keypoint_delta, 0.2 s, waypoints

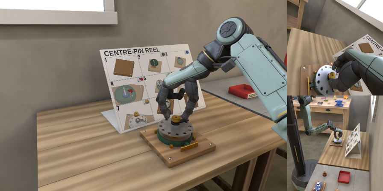R 102 262 520, -1 100 0, -95 -1 31, 32, tips 19 31 149, 30 82 150, 8 82 150, -13 48 80. Base. Camera 365, 0 37 93, 100 -1 0

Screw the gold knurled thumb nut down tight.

R499508501507500497498501498t500500500i500500500m500500500r500500500 B500500500
